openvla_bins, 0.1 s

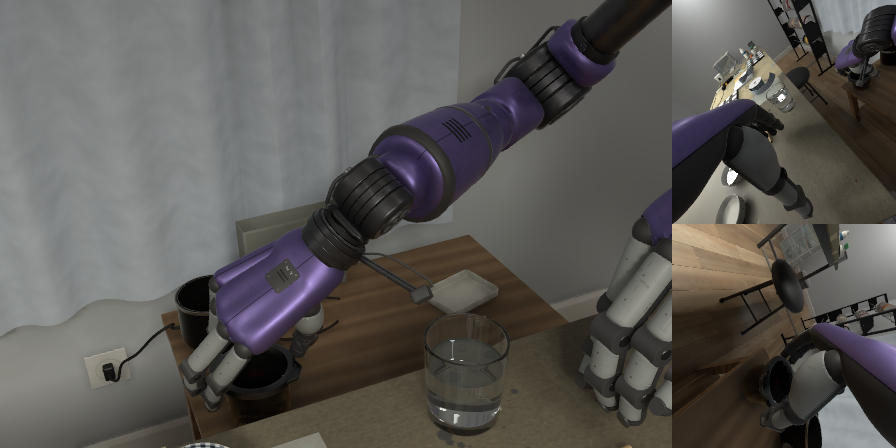R -122 219 1140, -22 62 75, -79 33 -51, 134, tips 26 2 218, 41 163 220, 11 162 219, -17 70 115, -37 68 104. L 340 120 738, 5 87 50, 93 -22 31, 168, tips 26 19 216, 37 -182 218, 7 -183 219, -22 -184 213, -49 -181 180. Camera 843, -4 -87 -49

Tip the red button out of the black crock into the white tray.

128 128 128 128 128 128 194 128 130 128 128 125 128 128 125 128 128 128 128 128 128 128 128 128 128 128 128 128 255 128 128 128 128 128 128 128 128 128 128 128 128 128 128 128
